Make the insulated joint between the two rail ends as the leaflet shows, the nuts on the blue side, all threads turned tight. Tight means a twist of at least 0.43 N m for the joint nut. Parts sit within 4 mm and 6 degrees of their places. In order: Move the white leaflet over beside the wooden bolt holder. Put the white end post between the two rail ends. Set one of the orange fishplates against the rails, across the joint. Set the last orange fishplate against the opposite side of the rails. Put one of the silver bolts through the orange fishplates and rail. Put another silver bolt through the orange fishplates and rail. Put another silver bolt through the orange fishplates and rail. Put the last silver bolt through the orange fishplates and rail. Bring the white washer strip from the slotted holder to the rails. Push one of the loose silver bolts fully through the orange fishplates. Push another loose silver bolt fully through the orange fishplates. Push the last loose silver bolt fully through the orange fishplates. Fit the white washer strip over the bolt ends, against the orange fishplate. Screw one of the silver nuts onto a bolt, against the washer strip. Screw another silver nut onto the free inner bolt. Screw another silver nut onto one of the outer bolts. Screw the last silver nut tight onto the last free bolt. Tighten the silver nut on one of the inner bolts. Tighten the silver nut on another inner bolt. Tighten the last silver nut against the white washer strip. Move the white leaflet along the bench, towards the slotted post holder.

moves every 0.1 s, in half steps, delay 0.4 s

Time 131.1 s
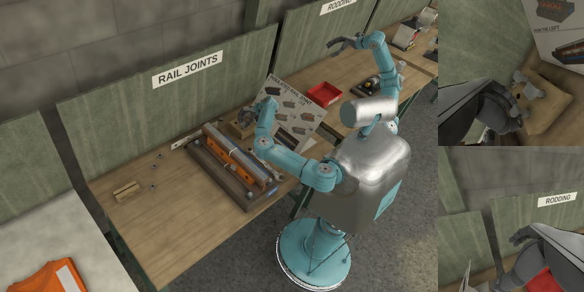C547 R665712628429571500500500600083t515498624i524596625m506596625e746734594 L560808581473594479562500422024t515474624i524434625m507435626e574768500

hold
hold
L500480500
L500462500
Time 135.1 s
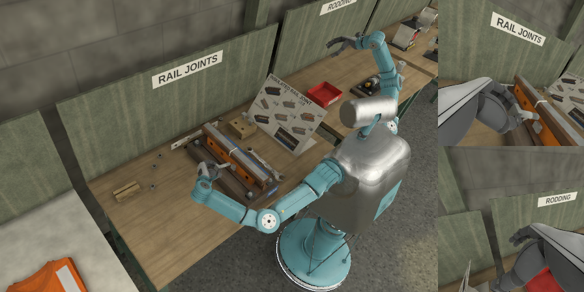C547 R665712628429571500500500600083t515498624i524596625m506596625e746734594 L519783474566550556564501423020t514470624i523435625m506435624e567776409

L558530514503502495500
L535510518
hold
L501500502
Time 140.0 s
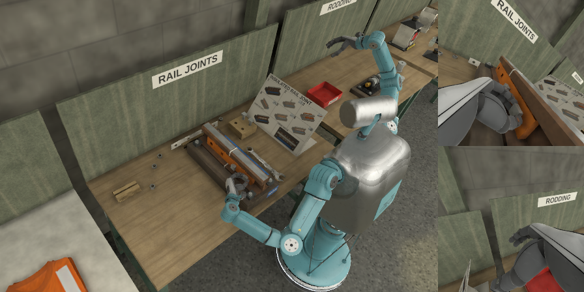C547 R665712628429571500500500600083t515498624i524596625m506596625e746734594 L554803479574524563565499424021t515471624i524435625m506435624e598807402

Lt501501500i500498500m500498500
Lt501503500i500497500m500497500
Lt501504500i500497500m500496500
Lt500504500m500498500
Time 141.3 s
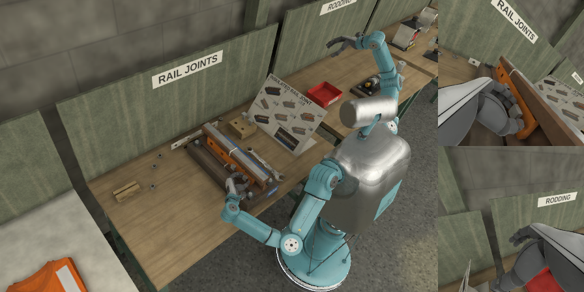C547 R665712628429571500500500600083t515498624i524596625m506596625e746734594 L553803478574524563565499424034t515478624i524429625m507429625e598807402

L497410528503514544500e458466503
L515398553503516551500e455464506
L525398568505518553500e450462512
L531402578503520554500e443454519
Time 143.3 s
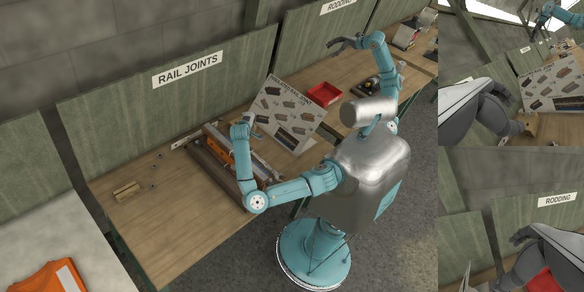C547 R665712628429571500500500600083t515498624i524596625m506596625e746734594 L559754523527588540488544411041t515481624i524425625m507425625e557770427

L524532617495528538500
L521542614495528535500
L516558608494526531500
L516572601493524526500
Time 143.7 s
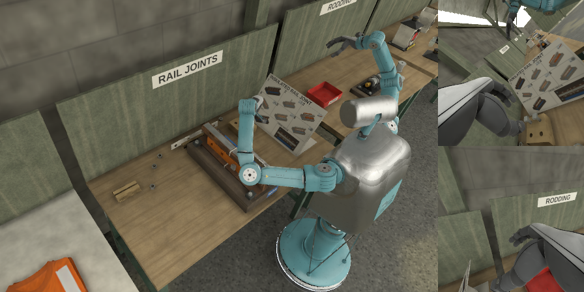C547 R665712628429571500500500600083t515498624i524596625m506596625e746734594 L565754548505594533456532416041t515481624i524425625m507425625e554766459

L512584591493522524500
L511594579494520518500
L505604563496516514500
L502606547496512511500
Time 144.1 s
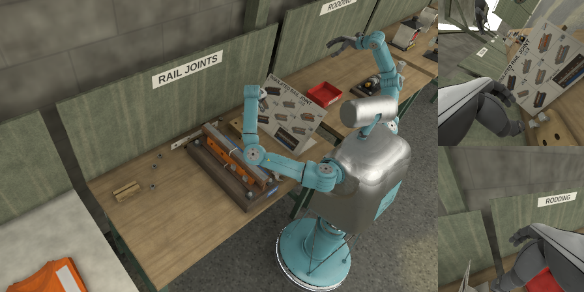C547 R665712628429571500500500600083t515498624i524596625m506596625e746734594 L569764571488595529434515426041t515481624i524425625m507425625e560761481

L500590526
L500564510500502503500
L500534503
hold
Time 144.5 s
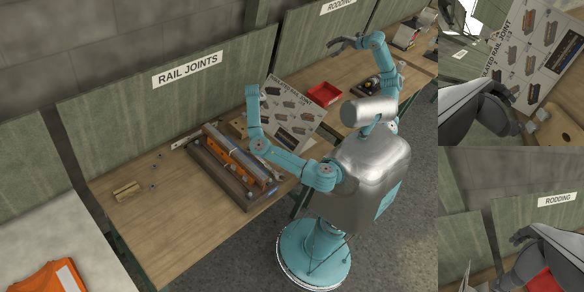C547 R665712628429571500500500600083t515498624i524596625m506596625e746734594 L571784587480594527424502436041t515481624i524425625m507425625e569764495

hold
hold
Le489486493
Le483472488
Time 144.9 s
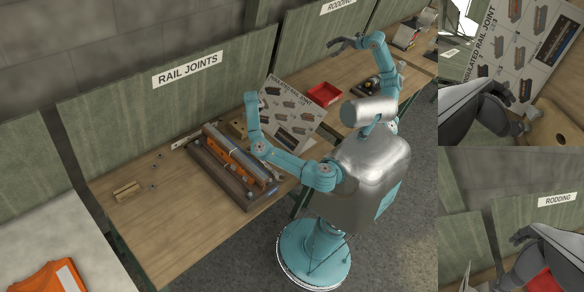C547 R665712628429571500500500600083t515498624i524596625m506596625e746734594 L571795589478594527422500437041t515481624i524425625m507425625e572769497

Le483464488
Le485462489
Le488462492
Le491464492
Le493464495
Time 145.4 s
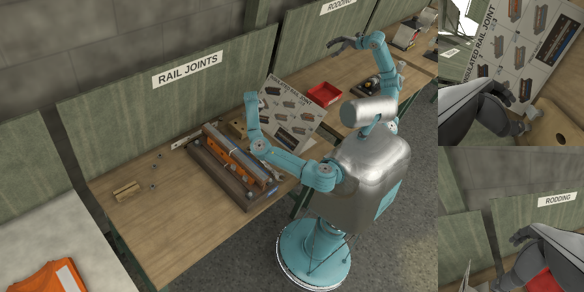C547 R665712628429571500500500600083t515498624i524596625m506596625e746734594 L571795589478594526422500437041t515481624i524425625m507425625e570767496

Le495462494
Le497468497
hold
hold
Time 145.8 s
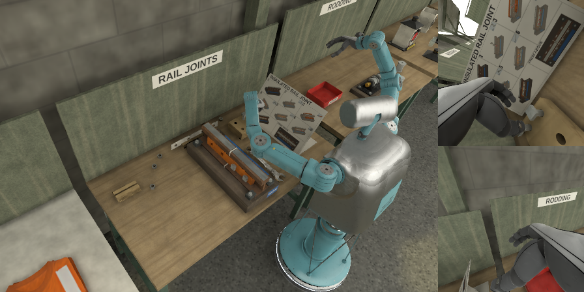C547 R665712628429571500500500600083t515498624i524596625m506596625e746734594 L571795589478594527422500437041t515481624i524425625m507425625e567759494

hold
L503524500
L504544499499502498500
L502548499
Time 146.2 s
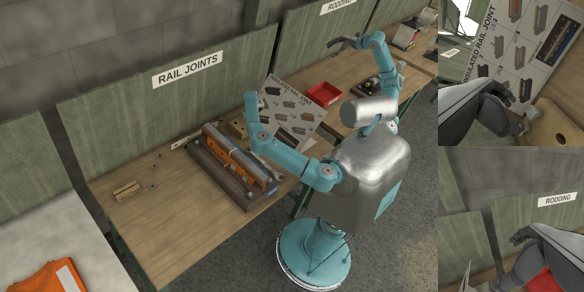C547 R665712628429571500500500600083t515498624i524596625m506596625e746734594 L571795589478594527422500437041t515481624i524425625m507425625e567753493

L501538502
L501532502
L500528500
L500516500
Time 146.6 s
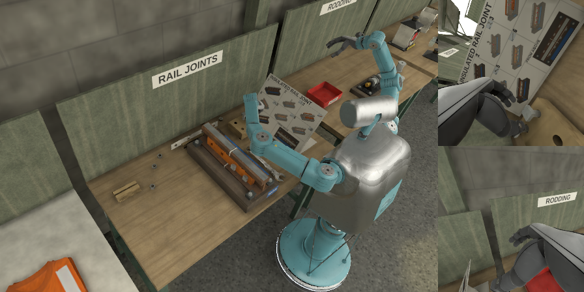C547 R665712628429571500500500600083t515498624i524596625m506596625e746734594 L571800589479594526422500437041t515481624i524425625m507425625e567755493

hold
L500500500
hold
Lt500496500i500502500m500502500
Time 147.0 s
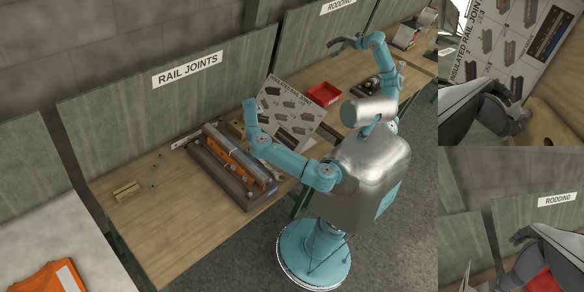C547 R665712628429571500500500600083t515498624i524596625m506596625e746734594 L572807589479594526422500438041t515481624i524425625m507425625e567760493

Lt500494500i500504500m500504500
Lt500494500i500504500
Lt500495500i500504500m500504500
Lt500496500i500504500m500504500
Lt500496500i500504500m500504500
Lt500496500i500504500m500504500
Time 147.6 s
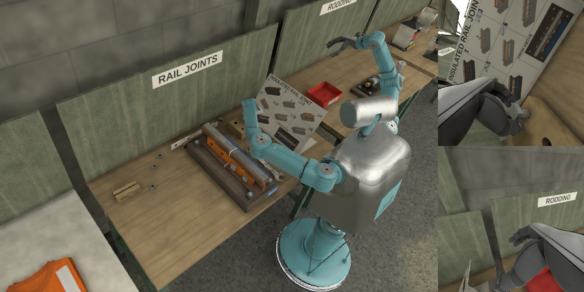C547 R665712628429571500500500600083t515498624i524596625m506596625e746734594 L572808589479594526422500438037t515479624i524426625m507427625e567760493

Lt500496500i500504500m500504500
Lt500501500i500504500m500504500
Lt500497499i500501500m500501500
Lt501488497i499503499m500503499
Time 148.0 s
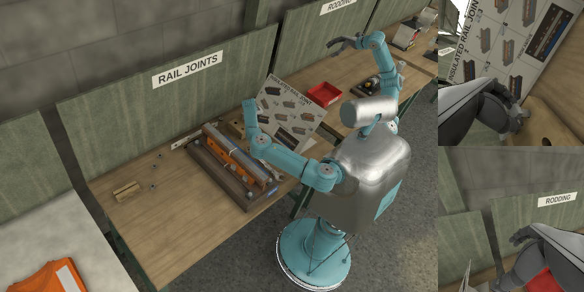C547 R665712628429571500500500600083t515498624i524596625m506596625e746734594 L572808589479594526422500438027t515473624i524431625m507432625e567760493

Lt502479494i499506498m499506497
Lt502478493i499509497m499509496
Li499511497m499510496
hold
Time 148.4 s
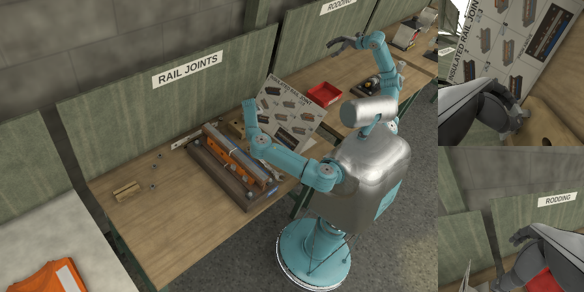C547 R665712628429571500500500600083t515498624i524596625m506596625e746734594 L572808589479594526422500438024t515473625i524435625m507435625e567760493

hold
L500482500
L500462500e497474497
L500450500
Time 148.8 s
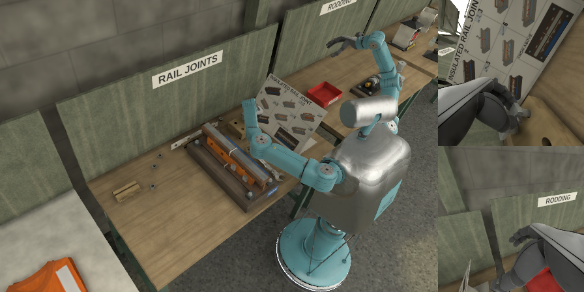C547 R665712628429571500500500600083t515498624i524596625m506596625e746734594 L572808589479594526422500438020t515470624i524434625m506434625e567760493

L502452499
L502456499
L500460500
L500474500
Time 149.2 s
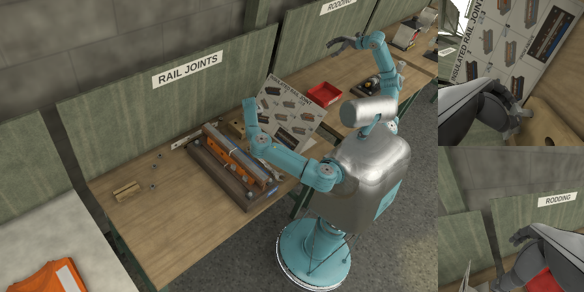C547 R665712628429571500500500600083t515498624i524596625m506596625e746734594 L571804589479594526422500438020t515470624i524434625m506434625e567758493

hold
hold
hold
hold
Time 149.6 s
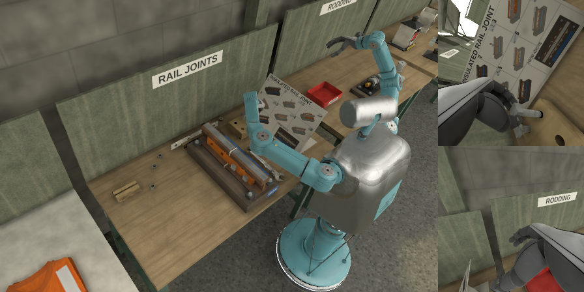C547 R665712628429571500500500600083t515498624i524596625m506596625e746734594 L572795589479594526422500438020t515470624i524434625m506434625e567753493

Le501520502
Le503534503
Le505538506
Le508534506
Le509534508
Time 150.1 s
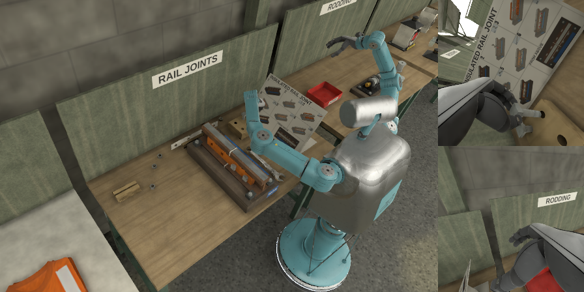C547 R665712628429571500500500600083t515498624i524596625m506596625e746734594 L572794589479594526422500438020t515470624i524434625m506434625e567752493

Le510534510
hold
Le505514503
hold
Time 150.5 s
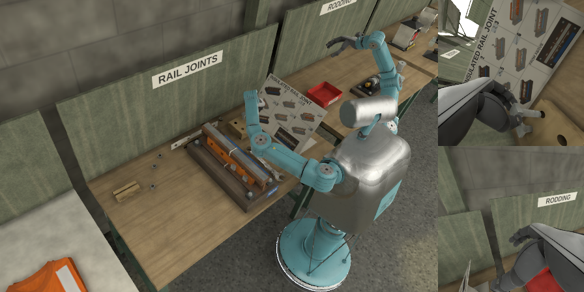C547 R665712628429571500500500600083t515498624i524596625m506596625e746734594 L572794589479594526422500438020t515470624i524434625m506434625e568760495

hold
Lt501481494
hold
L497488497
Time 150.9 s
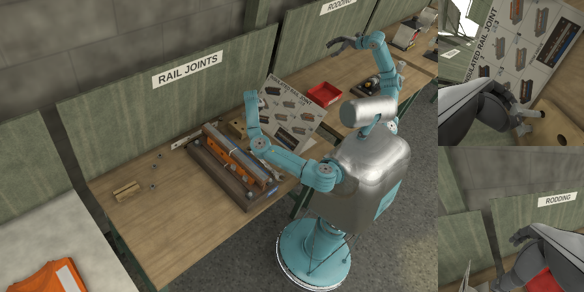C547 R665712628429571500500500600083t515498624i524596625m506596625e746734594 L571794589479594526422500438020t515470624i524434625m506434625e569765496

L491468492500496500500
L482448481500492500500
L475442469500488500500
L463438452499482498500
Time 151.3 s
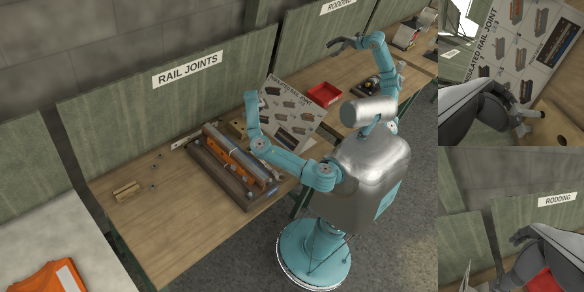C547 R665712628429571500500500600083t515498624i524596625m506596625e746734594 L572794589479594526422500438020t515470624i524434625m506434625e570765496

L452434438496478495500
L443432428495474494500
L438436419495470494500e466470437
L435442414495466491500e469472430
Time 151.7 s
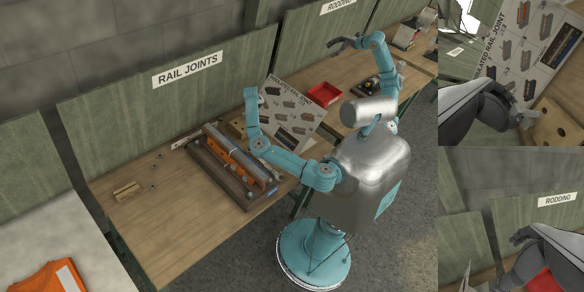C547 R665712628429571500500500600083t515498624i524596625m506596625e746734594 L568785585478594525425500433020t515470624i524434625m506434625e567762493

L434448410496464485500
L432454408496464483500
L430462405496462480500
L429470403497460474500
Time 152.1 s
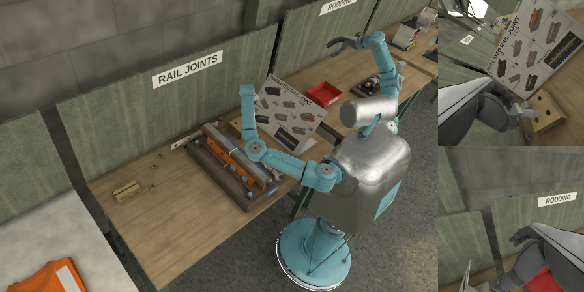C547 R665712628429571500500500600083t515498624i524596625m506596625e746734594 L556771570477596518439500421020t515470624i524434625m506434625e560756482

L429480401496460470500
L436492410499464470500
L450500430501470473500e495500447
L466504455500480482500
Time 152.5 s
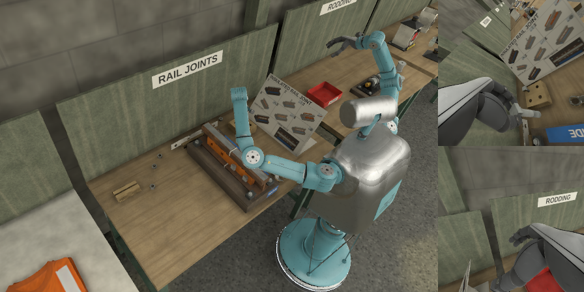C547 R665712628429571500500500600083t515498624i524596625m506596625e746734594 L542762551485598510463504407020t515470624i524434625m506434625e554753467

L485500481500490490500
L497500497
hold
hold
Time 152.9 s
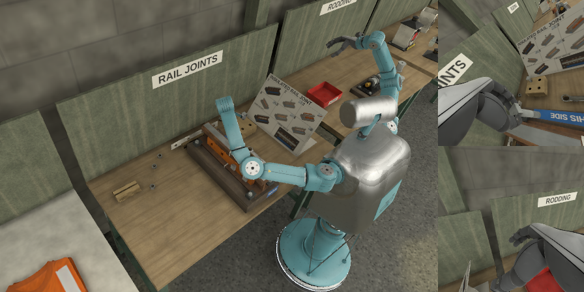C547 R665712628429571500500500600083t515498624i524596625m506596625e746734594 L529760532504600508490508401020t515470624i524434625m506434625e552753454

B503503500
B513511500
B525520500
B532525500
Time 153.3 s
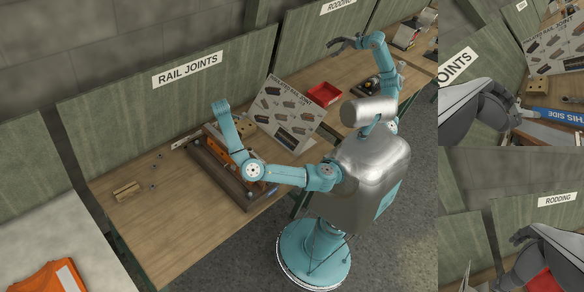C547 R665712628429571500500500600083t515498624i524596625m506596625e746734594 L527760530508599508495508400020t515470624i524434625m506434625e552752453

B531525500
B522518499
B510508499
hold
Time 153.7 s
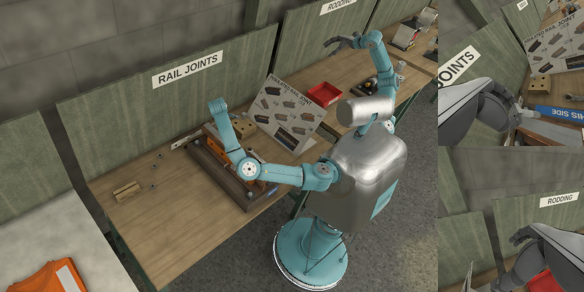C547 R659712629429571500500500600083t515498624i524596625m506596625e739734596 L521759531508599508495508400020t515470624i524434625m506434625e545752454

hold
hold
hold
hold
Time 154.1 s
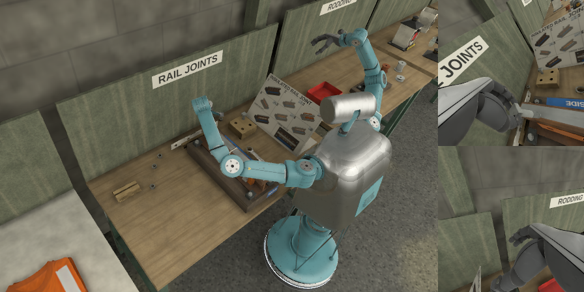C547 R645712632430571500500500600083t515498624i524596625m506596625e726734598 L507760534509599508495508400020t515470624i524434625m506434625e533752457

hold
L481508474503488485500
L460520445505474468500
L447538429507466455500
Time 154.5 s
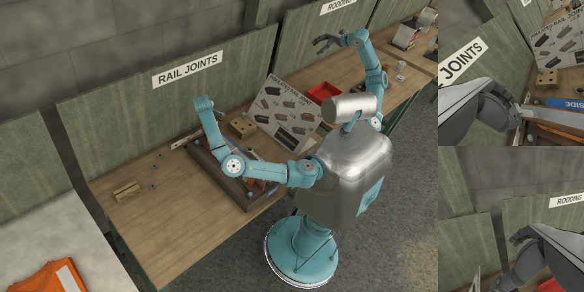C547 R647712631429571500500500600083t515498624i524596625m506596625e727734598 L508760534508599508495508400020t515470624i524434625m506434625e533752457

L449552431511462447500
L453566440513462443500
L459578451517464442500
L468588464520468442500
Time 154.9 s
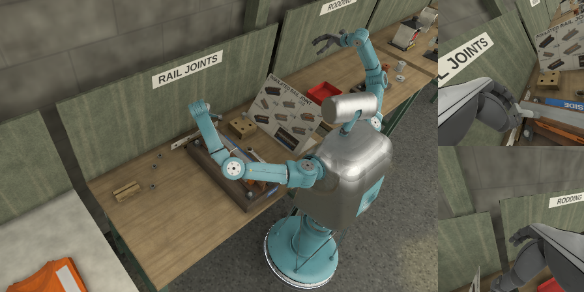C547 R647712632429571500500500600083t515498624i524596625m506596625e727734598 L505762529518598510505510401020t515470624i524434625m506434625e533754453

L476596473520468442500
L484604487521470441500
L490606498522472445500e516562497
L499590508520478455500e515554503
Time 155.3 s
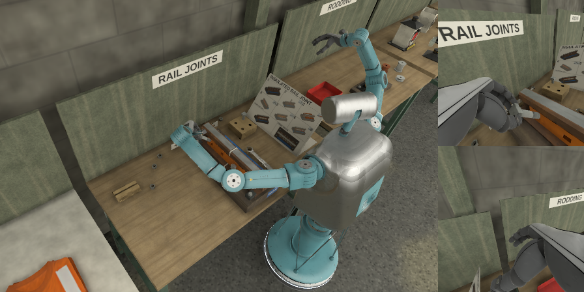C547 R647712631429571500500500600083t515498624i524596625m506596625e727734598 L496775517551581528535510407020t515470624i524434625m506434625e534763443

L506564513515484467500
L506532511507492484500
hold
hold
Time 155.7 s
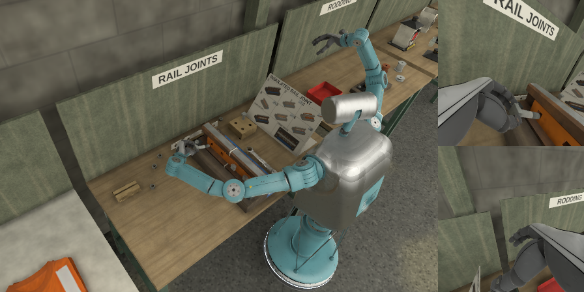C547 R647712631429571500500500600083t515498624i524596625m506596625e727734598 L493795514570549552558504419020t514470624i524434625m506434625e537776440

hold
L500500500
L503500500502500499500
L507500505505500496500
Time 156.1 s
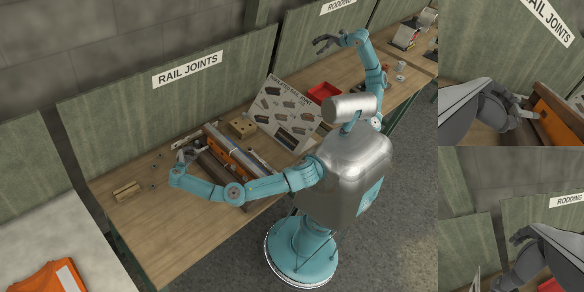C547 R647712631429571500500500600083t515498624i524596625m506596625e727734598 L493803516572534560564500423020t514470624i524434625m506434625e539781441

L508500506505498493500
L509500508506498492500
L509500505506498495500t503481494i498511497
L509500508505498496500
L509500508
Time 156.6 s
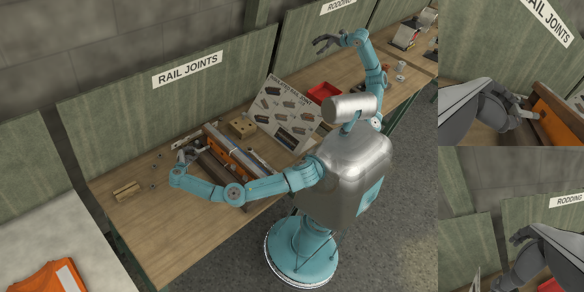C547 R647712631429571500500500600083t515498624i524596625m506596625e727734598 L494803517572533561564500423020t514470624i524434625m506434625e539782441

L509498508502500499500
L508498506502500499500
L509500508
L513500510
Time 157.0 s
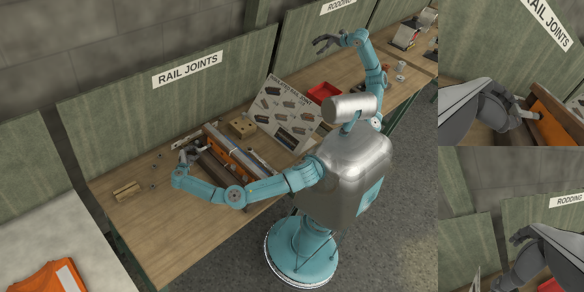C547 R647712631429571500500500600083t515498624i524596625m506596625e727734598 L496803518573528563565500424020t514470624i523434625m506434625e540784439

L500500500
hold
hold
hold
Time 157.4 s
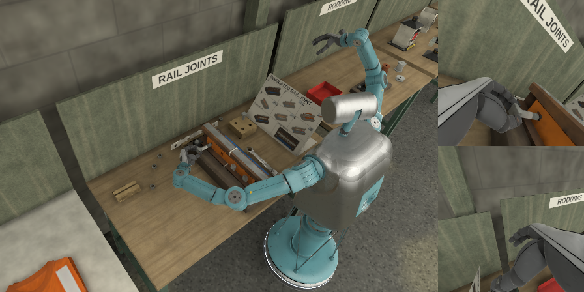C547 R646712631429571500500500600083t515498624i524596625m506596625e727734598 L497803519572527564566500425020t514470624i523435625m506435624e541785438

hold
hold
L496500495
L490498490
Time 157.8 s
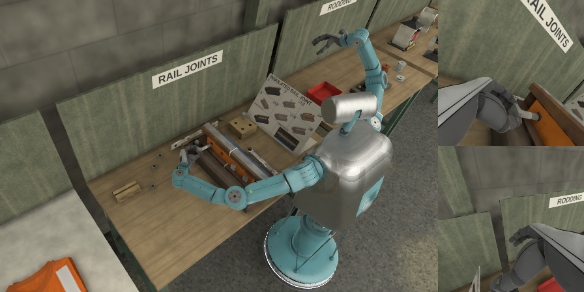C547 R647712632429571500500500600083t515498624i524596625m506596625e727734598 L497803519573527563566500425020t514470624i523435625m506435624e541785439

L487498487
L488500489
L492500494
hold
hold
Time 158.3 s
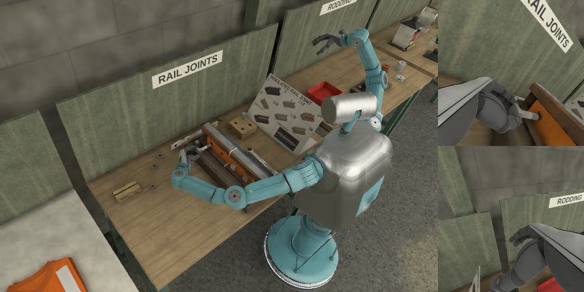C547 R647712631429571500500500600083t515498624i524596625m506596625e727734598 L496803518573527563566500424020t514470624i523435625m506435624e540784440

L500498500
hold
L503498503500500497500
L507500505503500495500
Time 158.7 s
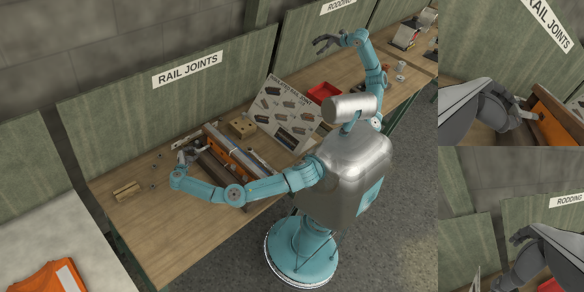C547 R647712631429571500500500600083t515498624i524596625m506596625e727734598 L494803517573527563566500424020t514470624i523435625m506435624e540784441

L509500508503500495500
L509500508502500496500
L509500508503500497500
L509500508
L509500508
L508498506
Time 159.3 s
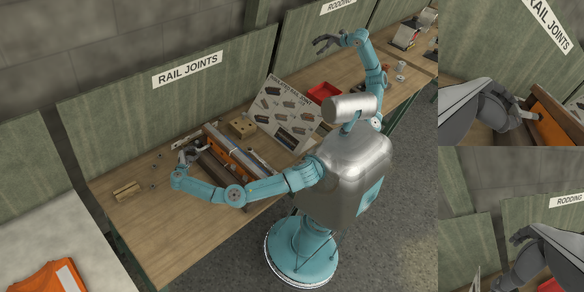C547 R647712631429571500500500600083t515498624i524596625m506596625e727734598 L495803518573524564566500424020t514470624i523435625m506435624e540785441

L508498506
L509500508
L509500508
L511498507
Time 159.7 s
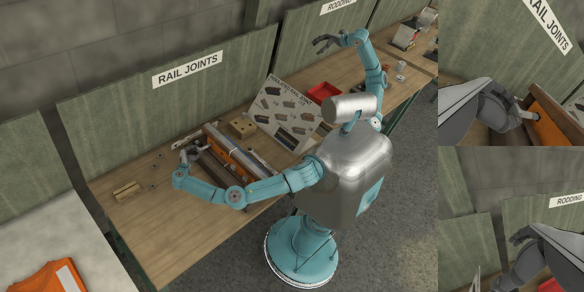C547 R647712631429571500500500600083t515498624i524596625m506596625e727734598 L497803520574523564565500424020t514470624i523435625m506435624e541786440

L508498506
L508500506
L509500508
L509500508
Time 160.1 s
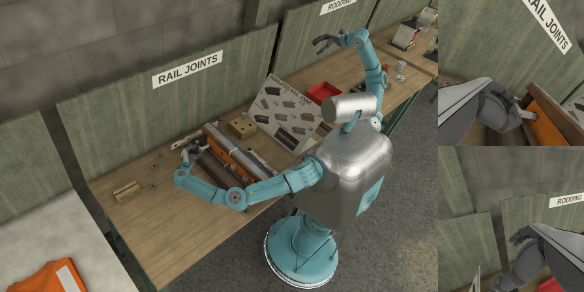C547 R647712631429571500500500600083t515498624i524596625m506596625e727734598 L499803521574523564565500424020t514470624i523435625m506435624e542786438

L508498506
L511498507
L509500508
L509500508
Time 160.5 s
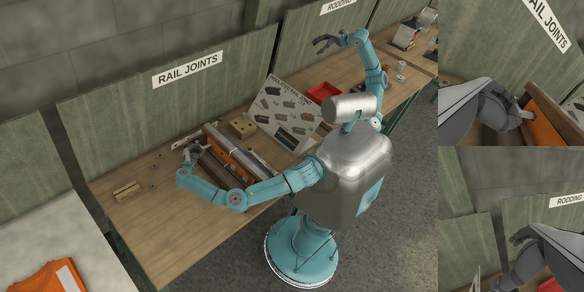C547 R647712631429571500500500600083t515498624i524596625m506596625e727734598 L501803523574523564565500424020t514470624i523435625m506435624e542787437

L509500508
L508498506
L508498506
L509500508
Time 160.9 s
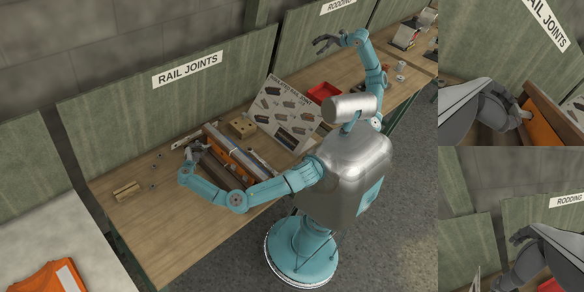C547 R647712631429571500500500600083t515498624i524596625m506596625e727734598 L503803524574523564566500424020t514470624i523435625m506435624e543787436

L509500508
L509498508
L509498508
L509500508
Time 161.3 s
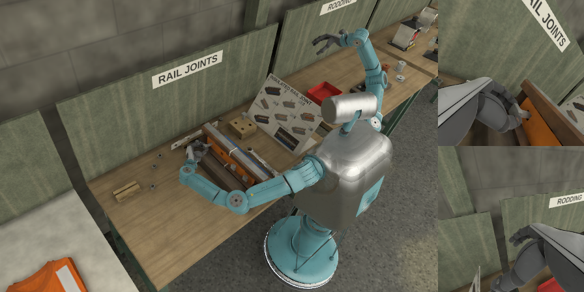C547 R647712631429571500500500600083t515498624i524596625m506596625e727734598 L505803526574523564566500424020t514470624i523435625m506435624e543788435

L508500506
L509498508
L509498508
L509500508
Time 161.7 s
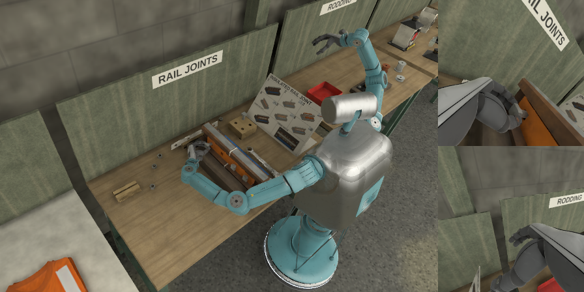C547 R647712631429571500500500600083t515498624i524596625m506596625e727734598 L507803528574523564565500424020t514470624i523435625m506435624e543788435

L509500508e497494497
L511498507
L507498505
hold
